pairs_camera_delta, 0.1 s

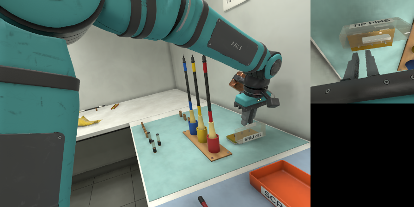R 350 68 607, 11 85 52, -93 26 -24, 16. Base. Camera 1092, -20 -94 -28

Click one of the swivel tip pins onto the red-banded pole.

position x=+8 y=+5 z=+5 rotation rx=-1.9 ry=-0.4 rz=-0.9 | base forward=+0 left=+0 turn_left=+0.0
